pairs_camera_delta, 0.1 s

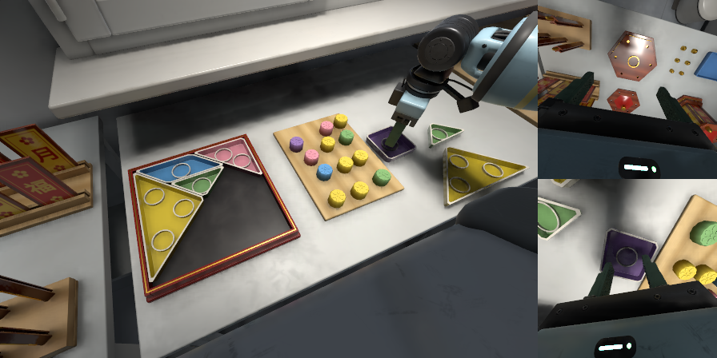R 301 -108 579, 1 58 82, -57 67 -47, 50. L -618 127 91, 0 57 82, -92 32 -22, 110. Base. Head -23 55. Camera 455, 0 -57 -82

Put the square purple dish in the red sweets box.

R: position x=+0 y=+5 z=+8 rotation rx=-0.1 ry=-0.1 rz=-0.1 | L: position x=+0 y=+0 z=+0 | base forward=+0 left=+0 turn_left=+0.0 | head pan=+0.1 tilt=+0.0
